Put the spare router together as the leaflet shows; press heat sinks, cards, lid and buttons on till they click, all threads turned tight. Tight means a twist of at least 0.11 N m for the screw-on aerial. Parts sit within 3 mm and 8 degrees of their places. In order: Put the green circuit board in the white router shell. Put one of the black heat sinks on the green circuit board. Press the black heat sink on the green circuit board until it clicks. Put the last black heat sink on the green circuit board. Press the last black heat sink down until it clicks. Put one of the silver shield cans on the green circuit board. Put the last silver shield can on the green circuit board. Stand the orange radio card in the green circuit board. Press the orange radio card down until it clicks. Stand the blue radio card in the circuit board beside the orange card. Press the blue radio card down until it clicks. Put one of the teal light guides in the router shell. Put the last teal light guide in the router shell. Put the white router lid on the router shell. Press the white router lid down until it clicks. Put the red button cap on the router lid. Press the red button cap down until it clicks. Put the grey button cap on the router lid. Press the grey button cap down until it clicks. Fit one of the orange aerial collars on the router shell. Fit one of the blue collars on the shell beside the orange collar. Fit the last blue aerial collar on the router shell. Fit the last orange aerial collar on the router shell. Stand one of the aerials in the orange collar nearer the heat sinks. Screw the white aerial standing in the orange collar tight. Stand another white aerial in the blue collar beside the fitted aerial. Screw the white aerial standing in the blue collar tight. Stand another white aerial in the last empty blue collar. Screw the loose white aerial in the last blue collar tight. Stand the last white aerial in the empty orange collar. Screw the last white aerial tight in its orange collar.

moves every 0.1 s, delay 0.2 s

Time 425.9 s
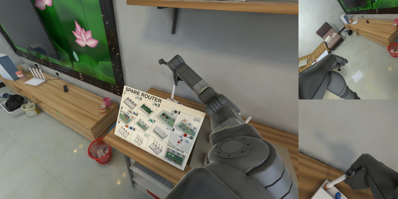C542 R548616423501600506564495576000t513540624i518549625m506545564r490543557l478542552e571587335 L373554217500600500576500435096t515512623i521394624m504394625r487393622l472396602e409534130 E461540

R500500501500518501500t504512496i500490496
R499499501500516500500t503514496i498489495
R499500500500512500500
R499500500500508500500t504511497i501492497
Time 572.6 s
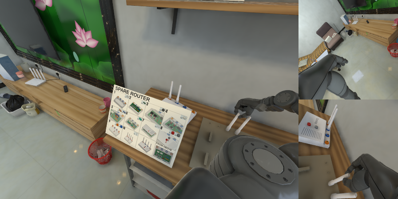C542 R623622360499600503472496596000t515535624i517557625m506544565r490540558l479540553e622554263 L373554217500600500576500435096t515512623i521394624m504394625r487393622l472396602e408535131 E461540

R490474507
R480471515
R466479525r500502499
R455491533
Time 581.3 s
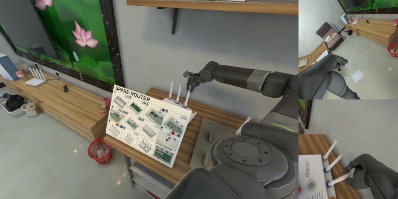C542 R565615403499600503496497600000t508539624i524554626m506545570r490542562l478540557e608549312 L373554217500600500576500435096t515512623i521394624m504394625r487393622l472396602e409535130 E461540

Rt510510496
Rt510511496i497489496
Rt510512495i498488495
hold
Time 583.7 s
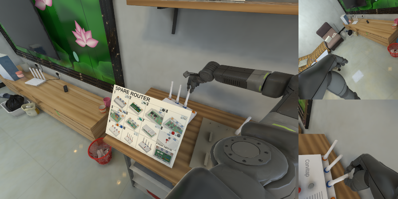C542 R565615403499600503496497600000t512536624i519557625m506545570r490542562l478540557e608549312 L373554217500600500576500435096t515512623i521394624m504394625r487393622l472396602e409535130 E461540

Rt504499500i498501500
Rt504496500i498504500
Rt503496500i498505500
Rt499497500i502503500
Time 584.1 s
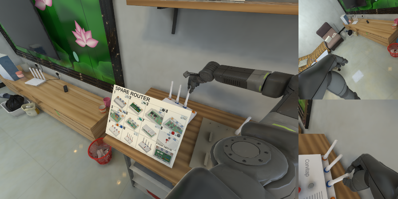C542 R565615403499600503496497600003t516534624i516559626m506545570r490542562l478540557e608549312 L373554217500600500576500435096t515512623i521394624m504394625r487393622l472396602e409535130 E461540

Rt492500500i507501500
Rt488503500i511497500
Rt489505500i510495500
Rt496507499i504493499
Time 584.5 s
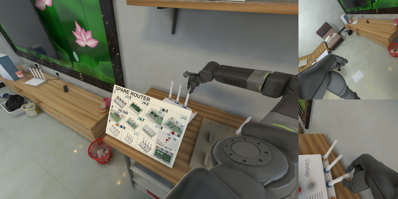C542 R565615403499600503496497600006t510532624i523561626m506545570r490542562l478540557e608549312 L373554217500600500576500435096t515512623i521394624m504394625r487393622l472396602e409535130 E461540

Rt504510499i498491498
Rt509512498i494488497
Rt511507499
Ri496492497
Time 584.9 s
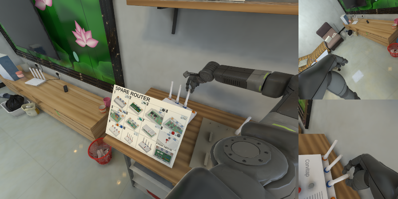C542 R565615403499600503496497600000t507539624i526554625m506545570r490542562l478540557e608549312 L373554217500600500576500435096t515512623i521394624m504394625r487393622l472396602e409535130 E461540

Rt510507498i496492496
Rt510508497i496491496
Rt510509496
Rt510511496i497489496
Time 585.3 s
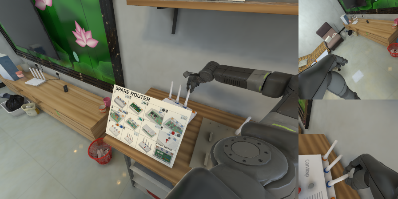C542 R565615403499600503496497600000t510538624i522555626m506545570r490542562l478540557e608549312 L373554217500600500576500435096t515512623i521394624m504394625r487393622l472396602e409535130 E461540

Ri497489495
Rt509512496i497488495
hold
Rt505500500i499501500
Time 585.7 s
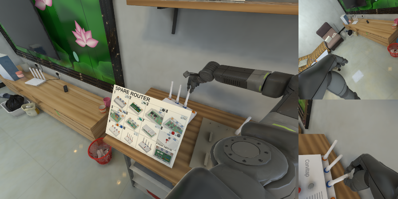C542 R565615403499600503496497600000t513536624i518557626m506545570r490542562l478540557e608549312 L373554217500600500576500435096t515512623i521394624m504394625r487393622l472396602e409535130 E461540

Rt503497499i499503500
Rt503496499i500505500
Rt500497500
Rt494498500i505502500
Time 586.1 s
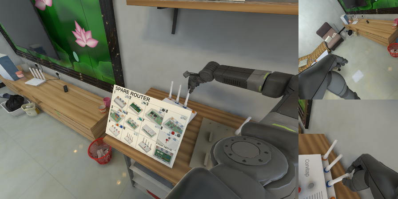C542 R565615403499600503496497600005t518533624i516560626m506545570r490542562l478540557e608549312 L373554217500600500576500435096t515512623i521394624m504394625r487393622l472396602e409535130 E461540

Rt489502500i510498500
Rt488505500i511495500
Rt493507500i507494500
Rt501509499i500492498
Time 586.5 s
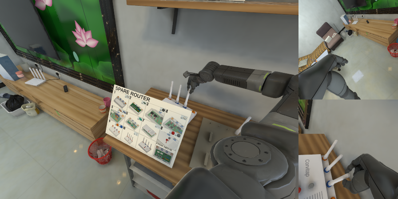C542 R565615403499600503496497600004t508533624i525560626m506545570r490542562l478540557e608549312 L373554217500600500576500435096t515512623i521394624m504394625r487393622l472396602e409535130 E461540

Rt508511498i495489497
Rt510511498i494488496
Rt509507499i495491497
Rt510507499i496492497
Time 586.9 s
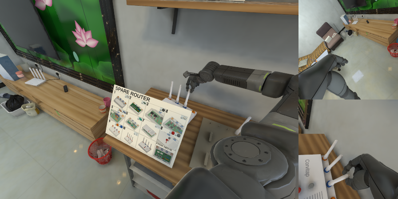C542 R565615403499600503496497600000t508540624i525554625m506545570r490542562l478540557e608549312 L373554217500600500576500435096t515512623i521394624m504394625r487393622l472396602e409535130 E461540

R499500500t510507497
Rt510509497i496491496
Rt510510496i496490495
Rt510511496
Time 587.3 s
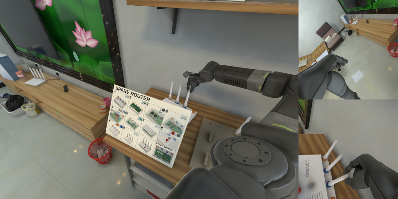C542 R565615403499600503496497600000t509538624i523555626m506545570r490542562l478540557e608549312 L373554217500600500576500435096t515512623i521394624m504394625r487393622l472396602e409535130 E461540

Ri498488495
Rt510512496
hold
Rt505498500i499502500
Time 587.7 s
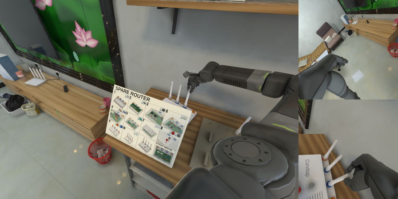C542 R565615403499600503496497600000t514536624i517557625m506545570r490542562l478540557e608549312 L373554217500600500576500435096t515512623i521394624m504394625r487393622l472396602e409535130 E461540

Rt504495500i499505500
Rt502495500
Rt496497500i502503500
Rt490501500i508500500
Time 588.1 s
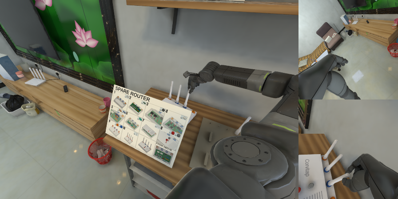C542 R565615403499600503496497600005t518533624i516560625m506545570r490542562l478540557e608549312 L373554217500600500576500435096t515512623i521394624m504394625r487393622l472396602e409535130 E461540

Rt488504500i511496500
Rt491506500i509494500
Rt498508499i503493499
Rt505510498i497490497
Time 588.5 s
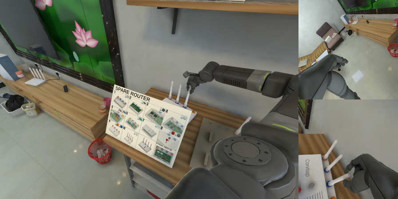C542 R565615403499600503496497600003t506534625i527559626m506545570r490542562l478540557e608549312 L373554217500600500576500435096t515512623i521394624m504394625r487393622l472396602e409535130 E461540

Rt509512497i494488496
Rt510507499i495491498
Ri496492497
Rt510507498i496491496
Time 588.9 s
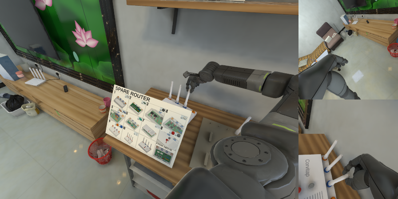C542 R565615403499600503496497600000t508540624i525554625m506545570r490542562l478540557e608549312 L373554217500600500576500435096t515512623i521394624m504394625r487393622l472396602e409535130 E461540

Rt510509497
Rt510509496i496490495
Rt510510496i496489495
Rt510511496
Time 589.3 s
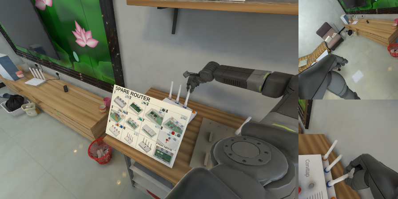C542 R565615403499600503496497600000t510538624i522556626m506545570r490542562l478540557e608549312 L373554217500600500576500435096t515512623i521394624m504394625r487393622l472396602e409535130 E461540

Rt509513496
hold
Rt503500499i498501500
Rt503497499i498504500
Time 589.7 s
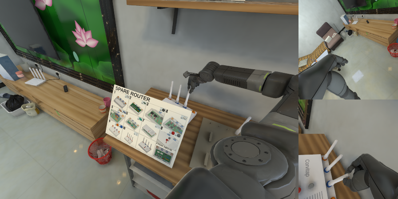C542 R565615403499600503496497600001t516536624i517557625m506545570r490542562l478540557e608549312 L373554217500600500576500435096t515512623i521394624m504394625r487393622l472396602e409535130 E461540

Rt503496500i499505500
Rt499497500i501503500
Rt493499500i506501500
Rt488502500i510497500
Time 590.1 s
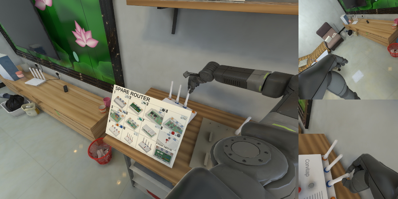C542 R565615403499600503496497600006t518532624i516561625m506545570r490542562l478540557e608549312 L373554217500600500576500435096t515512623i521394624m504394625r487393622l472396602e409535130 E461540

Rt488505500i510495500
Rt494506500i505494500
Rt503509499i499491498
Rt509512498i495488496
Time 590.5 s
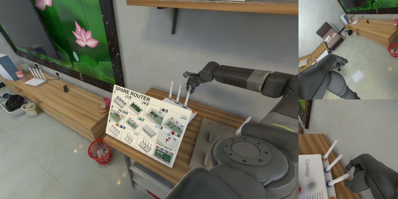C542 R565615403499600503496497600002t506535624i527558626m506545570r490542562l478540557e608549312 L373554217500600500576500435096t515512623i521394624m504394625r487393622l472396602e409535130 E461540

Rt510511498i495488496
Rt510507499i496492497
Rt510507498i496492497
Ri496491496
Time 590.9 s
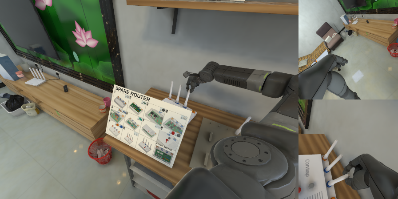C542 R565615403499600503496497600000t508539624i525554625m506545570r490542562l478540557e608549312 L373554217500600500576500435096t515512623i521394624m504394625r487393622l472396602e409535130 E461540

Rt510509497i496490496
Rt510510496i496489495
Rt510511496
Rt510512495i498488495
